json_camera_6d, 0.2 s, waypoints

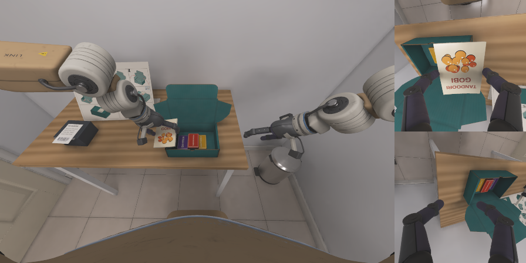R 216 20 484, -39 24 89, -92 -13 -37, 65, tips 0 -41 146, 0 41 146. L -128 3 521, 23 36 90, -97 8 22, 85, tips 0 52 146, 0 -50 146. Base. Head 0 52. Camera 1433, 0 -62 -79
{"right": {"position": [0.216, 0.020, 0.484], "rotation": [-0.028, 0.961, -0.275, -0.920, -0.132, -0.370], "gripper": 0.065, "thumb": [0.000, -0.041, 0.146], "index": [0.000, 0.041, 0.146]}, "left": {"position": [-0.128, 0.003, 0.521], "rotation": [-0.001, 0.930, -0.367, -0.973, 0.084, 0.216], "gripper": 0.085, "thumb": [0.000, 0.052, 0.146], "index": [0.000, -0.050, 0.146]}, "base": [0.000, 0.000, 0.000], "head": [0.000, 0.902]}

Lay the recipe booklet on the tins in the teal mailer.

{"right": {"position": [0.215, 0.020, 0.484], "rotation": [-0.027, 0.961, -0.274, -0.919, -0.132, -0.371], "gripper": 0.065, "thumb": [0.000, -0.042, 0.146], "index": [0.000, 0.040, 0.146]}, "left": {"position": [-0.078, -0.008, 0.543], "rotation": [-0.005, 0.913, -0.408, -0.991, 0.049, 0.121], "gripper": 0.071, "thumb": [0.000, 0.047, 0.146], "index": [0.000, -0.042, 0.147]}, "base": [0.000, 0.000, 0.000], "head": [0.000, 0.901]}
